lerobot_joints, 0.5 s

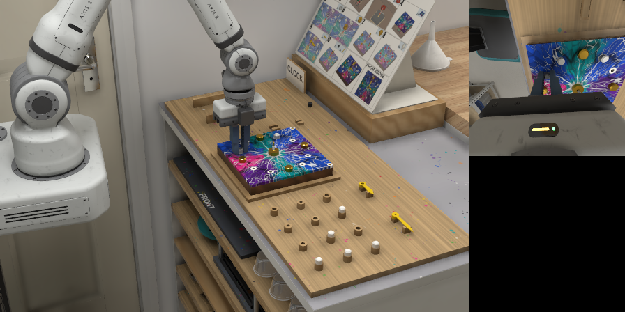R joints -2 28 125 0 27 83, 481 19 62, -1 0 -100, 99 16 -1, 12. Torso joints 555. Base. Camera 115 -1494 952, 20 84 -51, 97 -24 -2
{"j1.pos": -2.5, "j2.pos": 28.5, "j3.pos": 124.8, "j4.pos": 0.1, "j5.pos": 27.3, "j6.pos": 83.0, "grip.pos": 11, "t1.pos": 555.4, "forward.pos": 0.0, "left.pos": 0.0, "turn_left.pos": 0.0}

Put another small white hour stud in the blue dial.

{"j1.pos": -2.5, "j2.pos": 28.6, "j3.pos": 124.7, "j4.pos": 0.0, "j5.pos": 27.3, "j6.pos": 83.0, "grip.pos": 22, "t1.pos": 555.3, "forward.pos": 0.1, "left.pos": 0.0, "turn_left.pos": 0.0}
